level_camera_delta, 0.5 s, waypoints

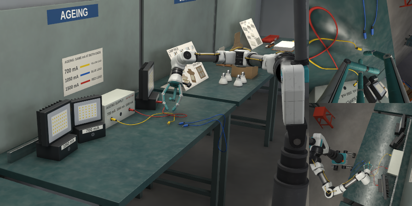R 95 742 2243, -17 77 -61, -21 -63 -75, 46, tips 0 53 154, 15 9 200, -15 9 199. Base. Camera 811, 0 30 95, 100 -1 0

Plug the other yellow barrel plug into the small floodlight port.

R497563481501499500500t500499500i500500500m500500500 B500500500
